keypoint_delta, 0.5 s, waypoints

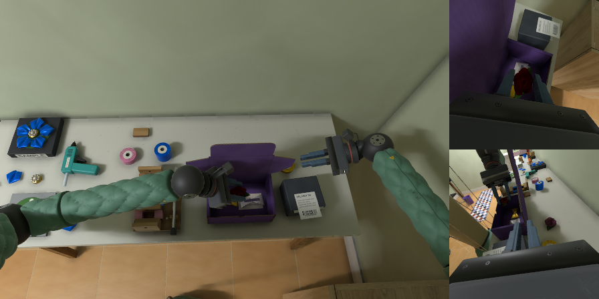R 270 829 405, -93 38 -3, -4 0 100, 13. L 66 876 319, 71 70 13, 17 1 -99, 38. Base. Camera 1786, 2 88 47, 100 -2 0

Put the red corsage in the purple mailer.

R499499500501501500502501501 L546578516507491504509493496 B500499499
